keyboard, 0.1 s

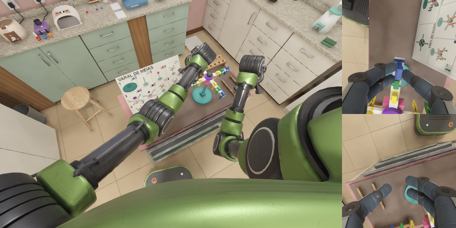R 382 652 445, -3 100 0, -96 -3 -28, 23, tips 0 -21 146, 12 19 147, -12 20 147. L 106 658 538, -1 100 -5, -48 4 87, 8, tips 0 12 146, 12 -11 147, -12 -13 146. Base. Camera 934, 0 90 44, 100 0 0

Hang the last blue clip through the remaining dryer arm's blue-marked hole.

L> f6 x8 middle 0 -1 0
